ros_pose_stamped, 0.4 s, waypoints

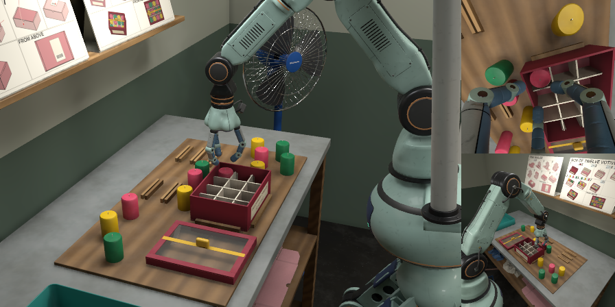R 466 52 118, 0 0 -100, -70 72 0, 42, tips 0 -29 146, 25 15 146, -26 15 146. Base. Camera -13 1304 776, 31 -85 -44, -94 -34 0
pose: {position: {x: 0.4657, y: 0.0518, z: 0.1179}, orientation: {x: 0.377, y: -0.926, z: -0.002, w: 0.001}}
gripper: {position: 0.0423}
thumb: {thumb_x: 0.0000, thumb_y: -0.0290, thumb_z: 0.1461}
index: {index_x: 0.0247, index_y: 0.0147, index_z: 0.1461}
middle: {middle_x: -0.0257, middle_y: 0.0147, middle_z: 0.1462}
base: {forward: 0.0000, left: 0.0000, turn_left: 0.000}

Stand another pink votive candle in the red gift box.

pose: {position: {x: 0.5712, y: 0.1752, z: 0.1305}, orientation: {x: 0.231, y: -0.973, z: 0.001, w: -0.001}}
gripper: {position: 0.0437}
thumb: {thumb_x: 0.0000, thumb_y: -0.0293, thumb_z: 0.1461}
index: {index_x: 0.0260, index_y: 0.0147, index_z: 0.1461}
middle: {middle_x: -0.0259, middle_y: 0.0147, middle_z: 0.1462}
